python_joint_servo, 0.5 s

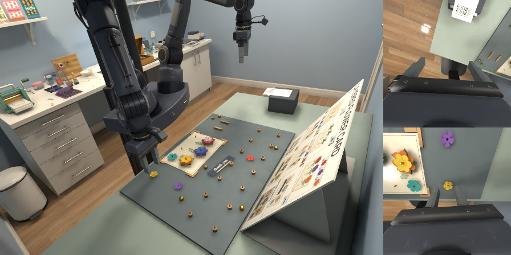R joints 16 15 -35 118 -8 34 -32, 276 -455 51, 0 0 -100, -18 -98 0, 38. L joints -22 24 -9 89 -17 73 19, 469 162 228, 0 0 -100, 0 -100 0, 110. Torso joints 503. Base. Camera 653 -888 522, -37 76 -53, 92 36 -13
right.servo_j([0.276, 0.261, -0.609, 2.064, -0.135, 0.599, -0.565])
right.gripper.move(0.038)
left.servo_j([-0.386, 0.412, -0.161, 1.554, -0.289, 1.278, 0.333])
left.gripper.move(0.110)
torso.move(0.503)
base.move(0.000, 0.000, 0.000)

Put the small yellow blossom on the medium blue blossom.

right.servo_j([0.304, 0.293, -0.597, 2.064, -0.114, 0.565, -0.587])
